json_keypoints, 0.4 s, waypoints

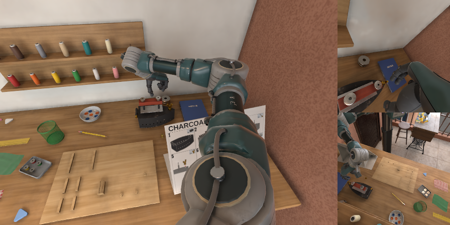R 453 -577 237, 0 0 -100, -29 -96 0, 45, tips 15 17 125, 24 77 125, 6 76 125, -10 40 66, -21 40 59. Base. Head -60 45. Camera 94 -77 704, 36 -61 -71, -86 -51 0
{"arm": {"points": [453.5, -577.5, 357.3, 462.4, -546.2, 237.4, 443.7, -608.2, 237.3], "thumb": [14.5, 16.6, 124.5], "index": [23.8, 76.6, 125.1], "middle": [6.5, 76.2, 124.7], "ring": [-10.1, 40.2, 66.1], "little": [-21.1, 39.5, 59.3]}, "base": [0.0, 0.0, 0.000], "head": [-1.039, 0.779]}

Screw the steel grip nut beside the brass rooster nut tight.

{"arm": {"points": [432.3, -529.8, 375.4, 431.6, -496.5, 255.6, 431.0, -561.4, 255.2], "thumb": [14.6, 16.7, 124.6], "index": [24.2, 77.2, 125.0], "middle": [6.4, 76.4, 124.8], "little": [-20.8, 39.5, 59.3]}, "base": [0.0, 0.0, -0.001]}
